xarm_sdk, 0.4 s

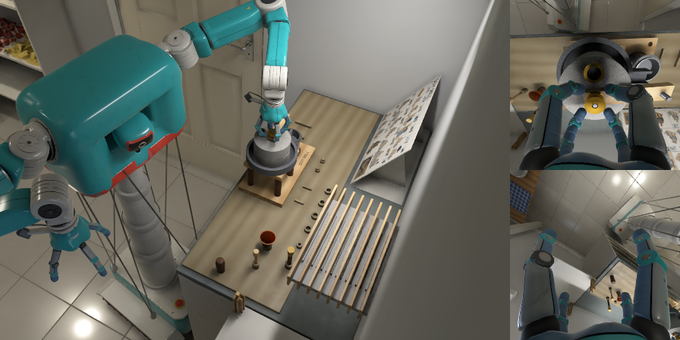R 328 -360 372, 0 0 -100, 0 100 0, 126, tips 0 -73 123, 72 0 123, 0 72 123, -72 0 123. L 377 314 264, 1 1 -100, -80 60 0, 42, tips 0 27 123, 27 0 123, 0 -28 123, -28 0 123. Base. Camera 952 -543 1279, -39 52 -76, 79 61 1
right.set_servo_cartesian([327.7, -360.2, 372.2, 179.9, -0.2, -179.9])
right.set_gripper_position(850)
right.move_thumb(0.0, -72.6, 123.2)
right.move_index(72.4, 0.0, 123.3)
right.move_middle(0.0, 72.4, 123.3)
right.move_ring(-72.4, 0.0, 123.3)
left.set_servo_cartesian([376.9, 314.3, 263.6, -179.8, 0.6, -126.8])
left.set_gripper_position(281)
left.move_thumb(0.0, 27.2, 123.1)
left.move_index(27.3, 0.0, 122.9)
left.move_middle(0.0, -27.9, 123.1)
left.move_ring(-28.2, 0.0, 123.2)
base.move(0.0, 0.0, 0.0)

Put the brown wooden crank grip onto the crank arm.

right.set_servo_cartesian([327.8, -360.2, 372.2, 179.9, -0.3, -179.9])
left.set_servo_cartesian([376.8, 314.6, 278.4, -179.8, 0.6, -126.3])
left.set_gripper_position(296)
left.move_thumb(0.0, 28.1, 123.1)
left.move_index(28.8, 0.0, 122.9)
left.move_middle(0.0, -28.4, 123.2)
left.move_ring(-29.0, 0.0, 123.5)
